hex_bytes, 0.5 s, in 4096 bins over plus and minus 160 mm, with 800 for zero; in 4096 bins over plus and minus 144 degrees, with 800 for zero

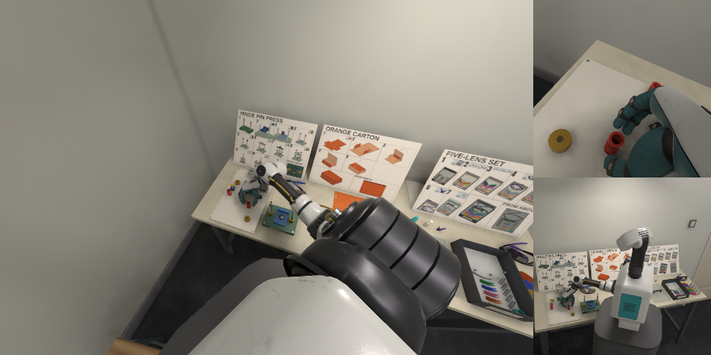R -86 729 438, -10 94 -33, -95 1 32, 33, tips 15 23 124, 23 71 125, 7 71 125, -10 40 66, -22 39 60. Base. Head -41 51. Camera 763, 0 78 63, 100 0 0

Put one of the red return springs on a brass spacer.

8007F4858800800800AD67FF8228008007E68008007EA809800800800800800800800800800800800
